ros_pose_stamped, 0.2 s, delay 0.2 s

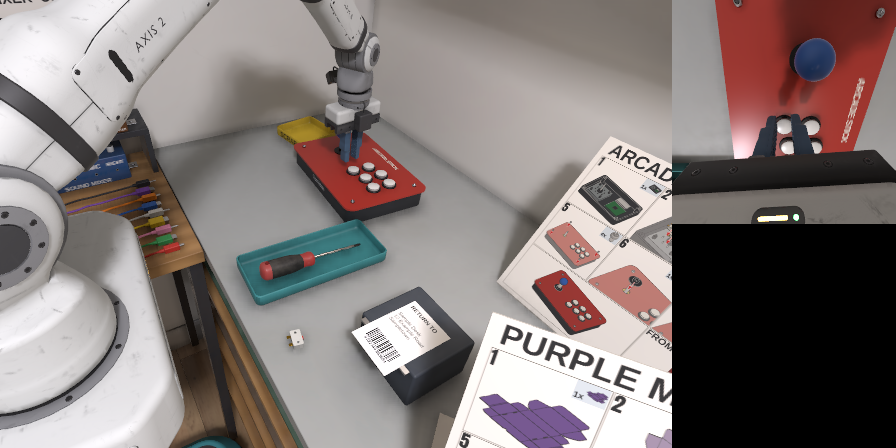R 627 344 85, 2 1 -100, 99 12 2, 17. Base. Camera 184 -346 554, 40 66 -63, 88 -48 6
pose: {position: {x: 0.6268, y: 0.3438, z: 0.0852}, orientation: {x: 0.663, y: 0.748, z: 0.011, w: 0.006}}
gripper: {position: 0.0175}
base: {forward: 0.0000, left: 0.0000, turn_left: 0.000}

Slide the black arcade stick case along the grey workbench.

pose: {position: {x: 0.6822, y: 0.3433, z: 0.0830}, orientation: {x: 0.446, y: 0.894, z: 0.019, w: 0.041}}
gripper: {position: 0.0710}
base: {forward: -0.0002, left: 0.0000, turn_left: 0.000}
